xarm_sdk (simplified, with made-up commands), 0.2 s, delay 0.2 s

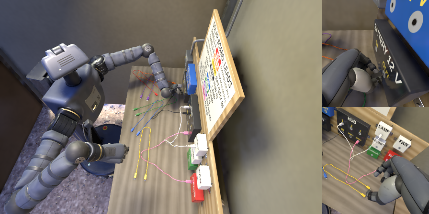R 385 -286 362, -7 25 -97, 96 26 0, 24, tips 15 20 125, 15 74 125, 6 43 74, -10 40 66, -22 39 59. L 620 361 62, 64 19 -75, 28 -96 0, 0, tips 16 -37 124, 16 -59 125, 7 -45 63, -10 -43 55, -22 -42 51. Base. Camera 586 -519 1116, -7 56 -83, 98 20 5
right.set_servo_cartesian([385.4, -285.6, 362.4, 179.9, -15.1, 105.4])
right.set_gripper_position(210)
right.move_thumb(14.9, 20.0, 124.6)
right.move_index(14.7, 74.2, 125.2)
right.move_middle(6.0, 43.3, 74.1)
right.move_ring(-9.7, 40.0, 65.8)
right.move_little(-21.7, 39.5, 59.1)
left.set_servo_cartesian([620.5, 360.9, 62.5, -179.7, -41.6, 16.0])
left.set_gripper_position(2)
left.move_thumb(16.1, -36.7, 123.6)
left.move_index(15.8, -58.9, 124.9)
left.move_middle(6.9, -45.0, 62.8)
left.move_ring(-10.3, -43.1, 55.4)
left.move_little(-21.9, -42.2, 50.7)
base.move(0.0, 0.0, 0.0)

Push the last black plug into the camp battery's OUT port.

right.set_servo_cartesian([387.2, -285.5, 361.8, 180.0, -15.2, 105.2])
right.move_thumb(14.8, 20.1, 124.6)
right.move_index(14.4, 73.9, 125.2)
right.move_middle(5.7, 43.8, 74.0)
right.move_ring(-9.7, 40.0, 65.6)
right.move_little(-21.2, 39.5, 58.6)
left.set_servo_cartesian([632.4, 358.1, 60.1, -179.9, -41.9, 20.0])
left.set_gripper_position(0)
left.move_thumb(20.2, -67.9, 107.9)
left.move_index(21.8, -26.7, 107.9)
left.move_middle(6.8, -45.0, 62.3)
left.move_ring(-10.3, -43.0, 55.8)
left.move_little(-21.2, -41.3, 51.1)
base.move(-0.1, 0.0, 0.0)
